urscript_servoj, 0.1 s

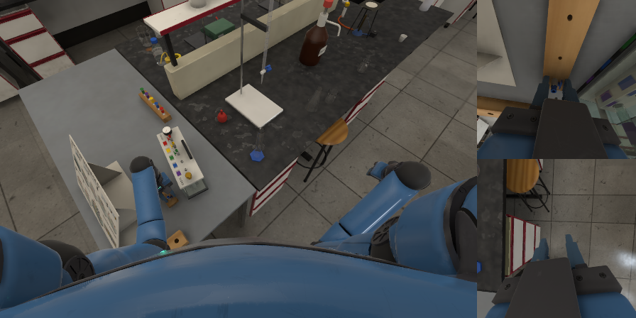R joints 52 -2 125 6 -95 -10, 357 -529 225, 37 -30 -88, -63 -77 0, 36. L joints 17 3 89 5 -105 23, 392 288 35, -20 -16 -97, 62 -78 0, 29. Torso joints 827. Base. Camera 95 -4 885, 48 -3 -88, -6 -100 0
servoj([0.9039, -0.0270, 2.1778, 0.1083, -1.6607, -0.1822]) # right
rq_move(157) # right
servoj([0.2925, 0.0472, 1.5466, 0.0947, -1.8303, 0.3955]) # left
rq_move(176) # left
set_torso([0.827])
set_base([0.000, 0.000, 0.0000])

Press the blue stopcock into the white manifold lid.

rq_move(249) # left
set_base([0.000, 0.000, 0.0001])
